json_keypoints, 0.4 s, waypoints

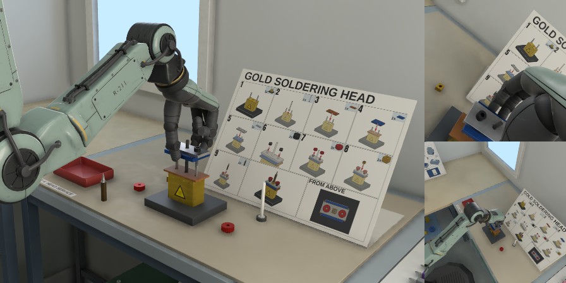R 550 135 995, 0 0 -100, 99 17 0, 48, tips 19 22 149, 31 89 150, 8 89 150, -13 48 73. Camera -101 -682 1360, 63 71 -32, 76 -65 4
{"arm": {"points": [549.9, 135.4, 1115.1, 516.4, 129.4, 995.1, 583.8, 141.2, 995.2], "thumb": [19.5, 21.6, 148.6], "index": [30.7, 89.2, 149.8], "middle": [7.9, 89.1, 149.7], "ring": [-13.4, 48.4, 73.4]}}

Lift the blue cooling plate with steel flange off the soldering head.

{"arm": {"points": [550.2, 130.2, 1166.2, 523.6, 125.4, 1046.3, 576.6, 134.6, 1046.2], "thumb": [20.6, 44.3, 144.6], "index": [29.8, 77.7, 147.9], "middle": [7.4, 77.7, 146.7], "ring": [-13.4, 49.8, 68.9]}}
